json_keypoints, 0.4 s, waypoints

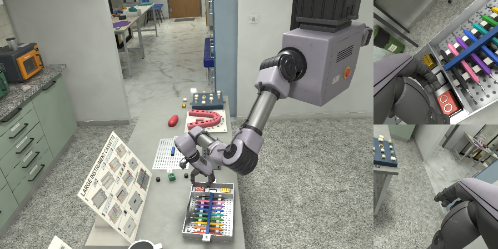R 488 -630 332, 0 0 -100, 100 0 0, 96, tips 15 -12 123, 26 105 124, 5 106 125, -16 106 122, -40 102 103. L 249 440 56, 23 10 -97, 71 66 24, 44, tips 14 -17 124, 23 -75 125, 5 -76 125, -12 -43 56, -28 -40 51. Base. Camera -514 1098 946, 68 -54 -50, -66 -75 -8
{"right": {"points": [488.3, -630.4, 452.4, 430.3, -630.3, 332.4, 546.3, -630.3, 332.4], "thumb": [15.0, -12.1, 123.1], "index": [25.9, 105.4, 124.4], "middle": [5.0, 106.3, 125.3], "ring": [-16.1, 106.2, 121.7], "little": [-39.7, 102.0, 103.2]}, "left": {"points": [220.6, 428.0, 172.2, 271.5, 461.1, 63.9, 226.0, 419.3, 48.4], "thumb": [14.4, -16.7, 124.5], "index": [23.0, -75.3, 125.0], "middle": [5.0, -75.5, 124.7], "ring": [-11.7, -42.6, 55.8], "little": [-27.7, -39.8, 51.2]}, "base": [0.0, 0.0, 0.000]}

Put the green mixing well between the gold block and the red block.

{"right": {"points": [488.5, -630.0, 452.0, 430.5, -629.9, 332.0, 546.5, -629.9, 332.0], "thumb": [15.0, -12.0, 123.1]}, "left": {"points": [276.1, 431.3, 193.0, 300.6, 475.1, 80.3, 280.8, 422.3, 70.1], "thumb": [15.1, -21.8, 123.8], "index": [23.0, -73.2, 125.0], "middle": [5.0, -73.3, 124.7], "ring": [-11.8, -39.7, 65.6], "little": [-27.1, -37.8, 59.5]}, "base": [-0.2, -0.1, 0.000]}
